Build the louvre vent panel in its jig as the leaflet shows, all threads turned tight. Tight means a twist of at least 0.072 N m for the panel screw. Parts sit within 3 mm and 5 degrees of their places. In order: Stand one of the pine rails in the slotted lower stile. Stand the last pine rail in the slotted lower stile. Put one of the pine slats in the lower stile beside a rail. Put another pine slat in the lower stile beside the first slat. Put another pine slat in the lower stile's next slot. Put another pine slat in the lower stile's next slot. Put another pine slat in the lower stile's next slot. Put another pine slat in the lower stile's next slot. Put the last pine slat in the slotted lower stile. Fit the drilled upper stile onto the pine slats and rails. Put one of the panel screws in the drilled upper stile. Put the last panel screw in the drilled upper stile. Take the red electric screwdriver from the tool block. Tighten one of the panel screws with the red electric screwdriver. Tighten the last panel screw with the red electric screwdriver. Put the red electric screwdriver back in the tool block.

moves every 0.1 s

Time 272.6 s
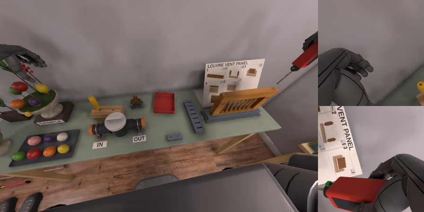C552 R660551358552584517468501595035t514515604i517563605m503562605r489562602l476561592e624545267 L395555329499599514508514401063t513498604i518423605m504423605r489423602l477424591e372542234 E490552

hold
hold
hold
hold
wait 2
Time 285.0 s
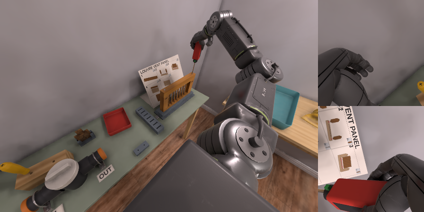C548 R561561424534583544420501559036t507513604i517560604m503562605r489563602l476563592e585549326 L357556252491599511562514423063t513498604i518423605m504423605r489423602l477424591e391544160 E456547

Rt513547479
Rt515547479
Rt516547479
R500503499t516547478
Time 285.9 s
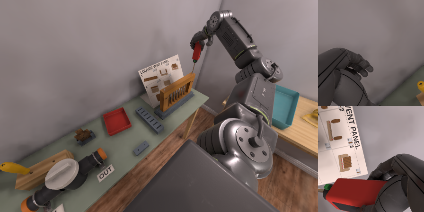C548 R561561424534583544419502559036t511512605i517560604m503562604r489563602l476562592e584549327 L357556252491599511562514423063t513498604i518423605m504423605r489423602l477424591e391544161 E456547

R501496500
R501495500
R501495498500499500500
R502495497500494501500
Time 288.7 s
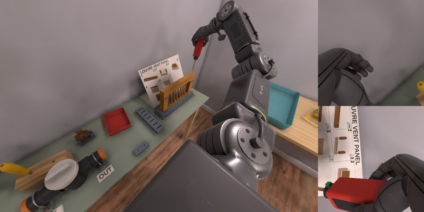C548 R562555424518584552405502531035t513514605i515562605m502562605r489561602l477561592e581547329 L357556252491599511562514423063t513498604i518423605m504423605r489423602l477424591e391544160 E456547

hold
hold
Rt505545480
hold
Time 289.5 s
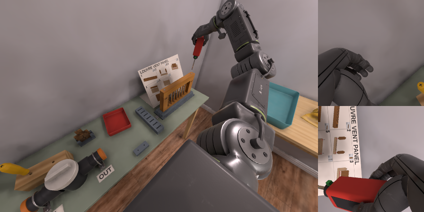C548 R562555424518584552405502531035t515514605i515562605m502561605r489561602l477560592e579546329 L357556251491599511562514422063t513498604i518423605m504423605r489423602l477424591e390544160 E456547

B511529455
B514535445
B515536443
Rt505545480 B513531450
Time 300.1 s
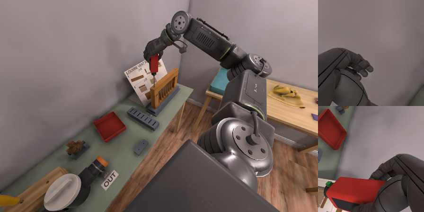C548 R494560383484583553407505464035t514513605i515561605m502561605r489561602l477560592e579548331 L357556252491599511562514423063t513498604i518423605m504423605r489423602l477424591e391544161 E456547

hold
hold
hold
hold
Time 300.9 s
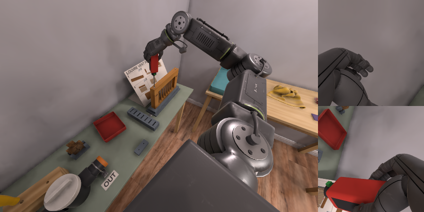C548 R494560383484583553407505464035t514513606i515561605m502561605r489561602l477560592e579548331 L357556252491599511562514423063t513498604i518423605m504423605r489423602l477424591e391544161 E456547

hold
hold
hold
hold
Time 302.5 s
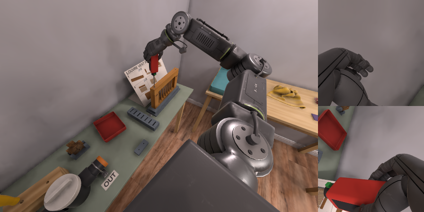C548 R494561383483583553407505463036t512513606i515561605m503561605r489561602l477561592e579548331 L357556252491599511562514423063t513498604i518423605m504423605r489423602l477424591e391544161 E456547

hold
R501503500
hold
hold
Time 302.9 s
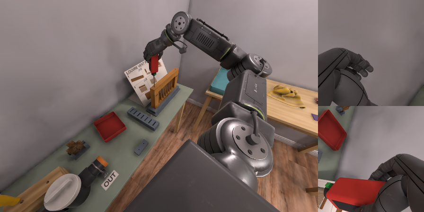C548 R494561383483583553407504463036t511512606i516560605m503561605r489561602l477561592e579548331 L357556252491599511562514423063t513498604i518423605m504423605r489423602l477424591e391544161 E456547

hold
hold
hold
hold
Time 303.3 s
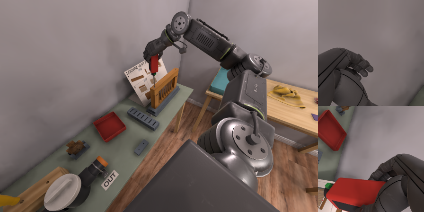C548 R494561383482583553407504462036t511512605i516560604m503561605r489561602l477561592e579548331 L357556252491599511562514423063t513498604i518423605m504423605r489423602l477424591e391544161 E456547

hold
hold
hold
Rt510546483
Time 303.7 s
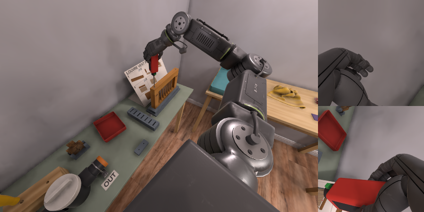C548 R494561383482583553408504462036t510512605i516560604m503561605r489562602l477561592e579548331 L357556252491599511562514423063t513498604i518423605m504423605r489423602l477424591e391544161 E456547

R502503501
Rt511546483
Rt511546483
Rt512546483
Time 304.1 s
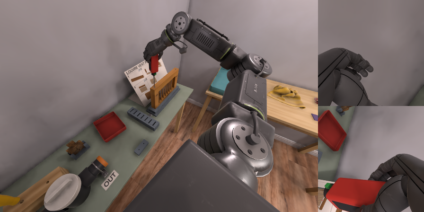C548 R494561383482583553408504462036t511512606i516560604m503561605r490561602l477561592e579548331 L357557252491599511562514423063t513498604i518423605m504423605r489423602l477424591e391544161 E456547

hold
hold
hold
R501504500
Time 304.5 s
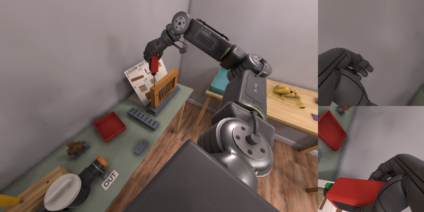C548 R494561383482583553408504462036t511512606i516560604m503561605r490561601l477561592e579548331 L357557252491599511562514423063t513498604i518423605m504423605r489423602l477424591e391544161 E456547

hold
hold
hold
hold
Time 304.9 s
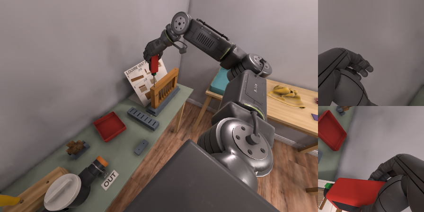C548 R494561383482583553408504462036t511512606i516560604m503561604r490561601l477561592e579548331 L357556252491599511562514423063t513498604i518423605m504423605r489423602l477424591e391544161 E456547

hold
hold
hold
hold
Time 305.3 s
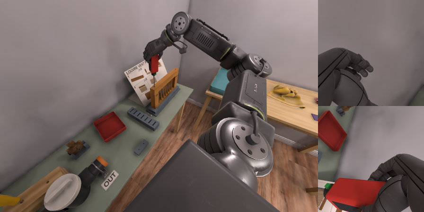C548 R494561383482583553408504461036t511512606i516560604m503561604r490561601l477561592e579548331 L357557252491599511562514423063t513498604i518423605m504423605r489423602l477424591e391544161 E456547

R502501501
R502499501
R502497501
R502496501500502500500
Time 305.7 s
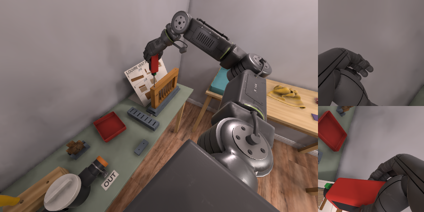C548 R494560383482583552408505461036t512512606i516560604m503561604r490561601l477561592e579548331 L357557252491599511562514423063t513498604i518423605m504423605r489423602l477424591e391544160 E456547

R502495501500498500500
R503495500500494500500
R503496500500491500500
R503496499500489500500t508546483
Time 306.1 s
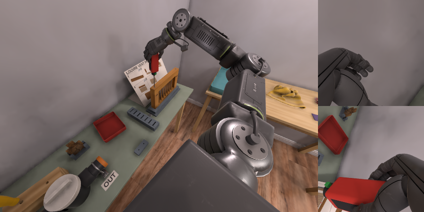C548 R495560383478583551411505454036t515512606i516560605m503561605r490561601l477560592e578548331 L357556251491599511562514423063t513498604i518423605m504423605r489423602l477424591e391544160 E456547

R502497499500489500500t506546483
R502497499500490500500t503546483
R501497499500492501500t501545483i501475491
R501497498500493501500t499545483r500497499
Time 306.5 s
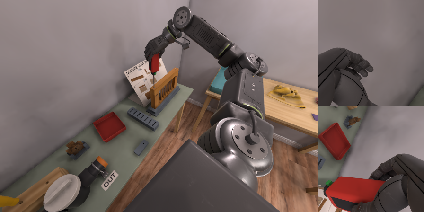C548 R495559383473583548417505445035t516513606i516561605m503561605r490560602l477560592e576548332 L357556251491599511562514423063t513498604i518423605m504423605r489423602l477424591e391544160 E456547

R501498498500494501500t497545483
R501498498500494500500
R501498499500495500500
R501498499500496500500
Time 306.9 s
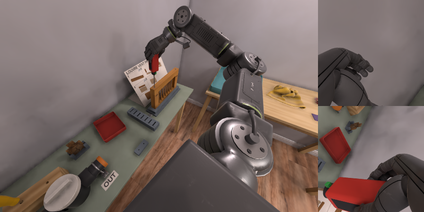C548 R495559383470583546420504440036t513513606i517561605m503561605r489561602l477560592e575548333 L357556252491599511562514423063t513498604i518423605m504423605r489423602l477424591e391544160 E456547

R501498499500496500500t504544484
R501497498500496500500
R501496498501496500500
R501495498501497500500t501545484
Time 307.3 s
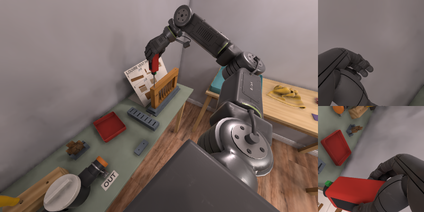C548 R495559383468583545423504436036t515513606i517561605m503561605r490561601l477560592e575548333 L357556252491599511562514423063t513498604i518423605m504423605r489423602l477424591e391544160 E456547

hold
Rt499545483
hold
hold
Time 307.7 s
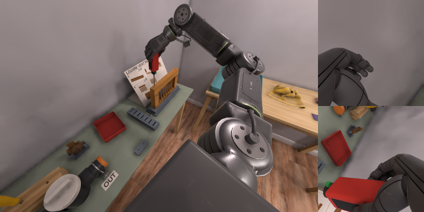C548 R495558383467583545424505436036t513513606i517561605m503561605r490561601l477560592e574547333 L357556252491599511562514423063t513498604i518423605m504423605r489423602l477424591e391544160 E456547

R499490497 L492499495
R495484493500499500500 L483499490
R483484481 L471499484
R471489467500499500500 L462499479
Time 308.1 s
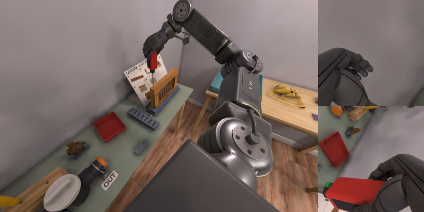C548 R492555381467583544424505435036t513513606i517561605m503561605r489561601l477560592e573547334 L352556249492599511562514422063t513498604i518423605m504423605r489423602l477424591e391544159 E456547

R460494456500498500500 L457499477
R454497449e487494506 L457499477
R452498447500498500500e484493507 L464500480
R451499445500498500500e481491508 L473500485
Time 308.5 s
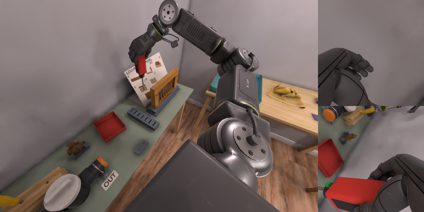C548 R478554366467583544425505434036t513513606i517561605m503561605r489561601l477560592e570545336 L339556243492599511562513422063t513498604i518423605m504423605r489423602l477424591e391545160 E456547

R451499445500497501500 L484499490
R451498445500497501500
R451499445
R451499446500498500500
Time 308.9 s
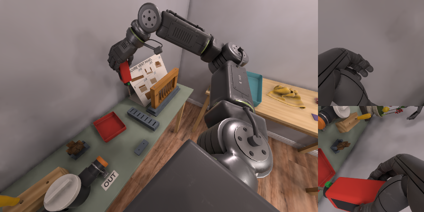C548 R462554349466583543427505432036t513513606i517561605m503561605r489561601l477560592e562543339 L336556241492599511562514422063t513498604i518423605m504423605r489423602l477424591e391545160 E456547

R451500446500497500500e458488510
R451501446e455486508
R452505445500497501500e453487506
R452507446e450488504
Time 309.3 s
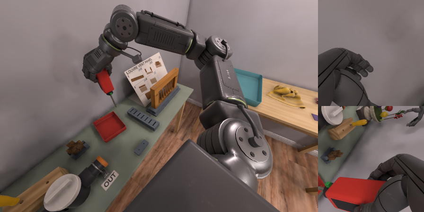C548 R446555333465583543429506430036t513513606i517561605m503561605r489561601l477560592e548539342 L336556241491599511562514423063t513498604i518423605m504423605r489423602l477424591e391545160 E456547

R452511446500497501500e446488501
R452514447
R453518448
R454521449500498500500
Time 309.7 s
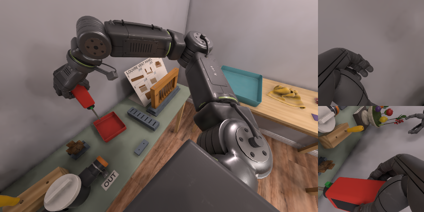C548 R430560317464583542430506429036t513513606i517561605m503561605r489561601l477560592e532535342 L336556241491599511562514423063t513498604i518423605m504423605r489423602l477424591e392545160 E456547

R455524450500498500500
R455527450500497501500e442501487
R456529451e442503483
R456530451500498501500e441505479
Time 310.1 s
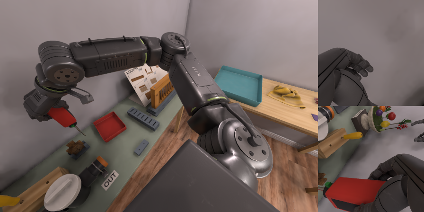C548 R416569301463583541432506427036t513513606i517561605m503561605r489561601l477560592e513535339 L336556241491599511562514423063t513498604i518423605m504423605r489423602l477424591e392545160 E456547

R457530452500498501500e442509476
R457530452500498501500e443512473
R457530452500498501500e444514469
R456530452501498501500e445517465
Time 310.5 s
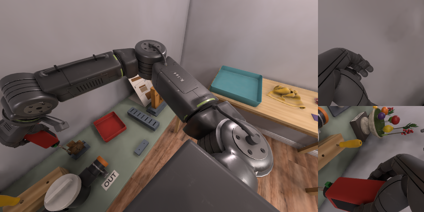C548 R402579287462584540433506426036t513513606i517561605m503561605r489561601l477560592e496538331 L336556241491599511562514423063t513498604i518423605m504423605r489423602l477424591e392545160 E456547

R456530452501498501500e448516461
R457530452500498501500e450521458
R460528455500498501500e455529458
R464525459500498501500e462531460
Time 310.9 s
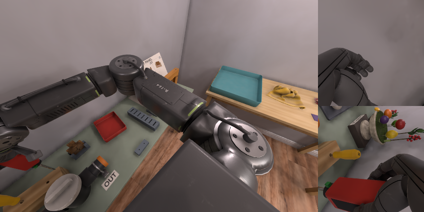C548 R388588272462584539435506424036t513513606i517561605m503561605r489561601l477560592e480544319 L336556241491599511562514423063t513498604i518423605m504423605r489423602l477424591e392545161 E456547

R471520468
R479515476
R488509486
hold
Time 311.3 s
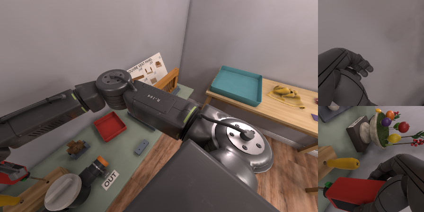C548 R381593265461583539436506424036t513513606i517561605m503561605r489561601l477560592e472550310 L336556241491599511562514423063t513498604i518423605m504423605r489423602l477424591e392545161 E456547

hold
hold
hold
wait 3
R503498501 L503499500
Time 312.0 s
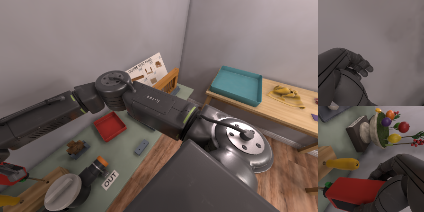C548 R380594264461583539436505424036t513513606i517561605m503561605r489561601l477560592e472551309 L336556241492599511562514423063t513498604i518423605m504423605r489423602l477424591e392545161 E456547

hold
L503498500
hold
hold
hold
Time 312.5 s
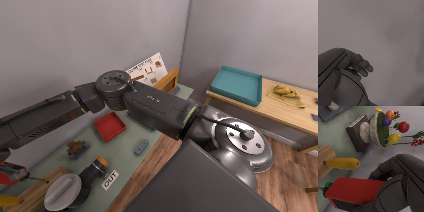C548 R380594265461583539436505424036t513513606i517561605m503561605r489561601l477560592e472551310 L337556241492599511562514423063t513498604i518423605m504423605r489423602l477424591e392545161 E456547

E502500
E516500
E543500
E578500
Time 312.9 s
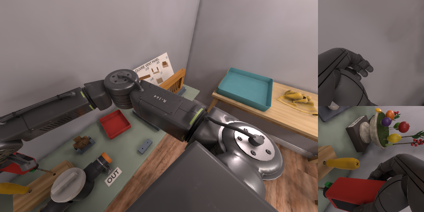C548 R384594276465583543428505430036t513513606i517561605m503561605r489561601l477560592e480551312 L339556257493599512554514417063t513498604i518423605m504423605r489423602l477424591e386545172 E462547

E610500
E633500
E643500
L502499499 E640500
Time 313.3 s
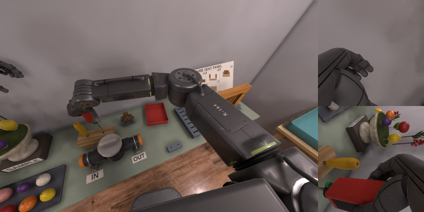C548 R427594330493583555402505479036t513513606i517561605m503561605r489561601l477560592e527551310 L378556338500599514502514401063t513498604i518423605m504423605r489423602l477424591e373545240 E493547

E623500
E595500
E559500
hold
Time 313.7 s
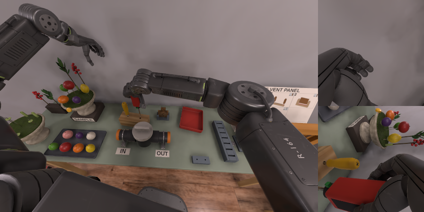C548 R472594350514583554402505518036t513513606i517561605m503561605r489561601l477560592e557551294 L430556377505599513464514408063t513498604i518423605m504423605r489423602l477424591e388545288 E516547

hold
hold
hold
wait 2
R501503497
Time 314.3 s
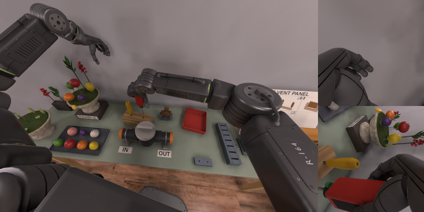C548 R475594351515583553402505520036t513513606i517561605m503561605r489561601l477560592e558551292 L433556378505599513462514409063t513498604i518423605m504423605r489423602l477424591e389545291 E517547

R501508496499500501500
R501512496
R500513497e498515500
R500515497e497521500
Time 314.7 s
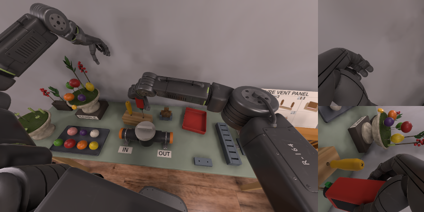C548 R475598351515584553402505520036t513513606i517561605m503561605r489561601l477560592e559553292 L433556378505599513462514409063t513498604i518423605m504423605r489423602l477424591e389545291 E517547

R500518497
R501524498
R501529498
R501530498e495526498
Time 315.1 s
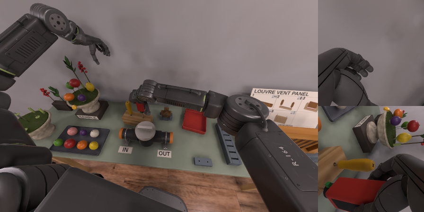C548 R475606351515584553402505520036t513513606i517561605m503561605r489561601l477560592e558560292 L433556378505599513462514409063t513498604i518423605m504423605r489423602l477424591e389545291 E517547

R501526498e496526497
R501520498e498523496
R501514498
R501508498
